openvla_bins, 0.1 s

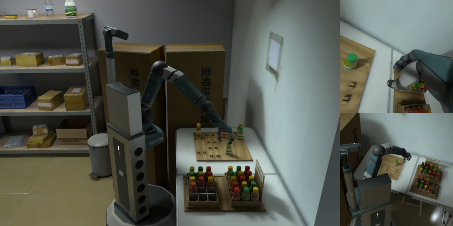R 327 168 1790, 2 91 40, 91 16 -39, 37, tips 15 21 124, 21 73 125, 4 73 125. Base. Camera 1063, -2 -91 -41

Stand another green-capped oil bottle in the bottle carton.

135 122 144 127 120 126 100 128 128 128 128 128 128 128 128 128 128 128 128
